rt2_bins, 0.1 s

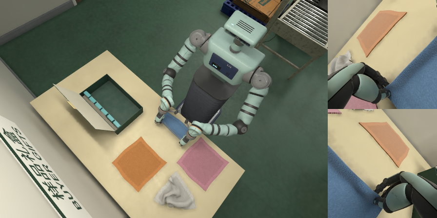R 560 -107 35, -21 1 -98, 98 -5 -21, 0, tips 14 33 103, 24 45 104, 4 47 105. L 569 106 33, -21 1 -98, -98 4 21, 1, tips 12 -33 104, 19 -45 105, 4 -47 105. Base. Camera 949 142 1257, -35 -22 -91, -65 75 7

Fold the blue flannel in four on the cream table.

0 130 128 126 128 131 128 255 128 128 128 128 128 128 128 128 128 130 128 126 128 131 128 255 128 128 128 128 128 128 128 128 128 128 128 128
